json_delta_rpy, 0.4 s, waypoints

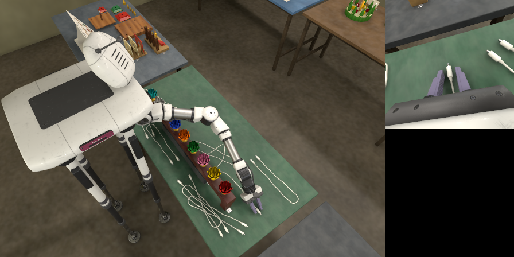R 507 -677 816, -5 -70 -71, -100 7 0, 28. Base. Camera -20 -858 2248, 32 47 -82, 81 -58 -2

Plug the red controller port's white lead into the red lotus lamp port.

{"arm": {"position": {"x": 0.1, "y": -0.1, "z": 0.0}, "rotation": {"roll": 0.0, "pitch": 0.0, "yaw": -0.2}, "grip": 0.00}}
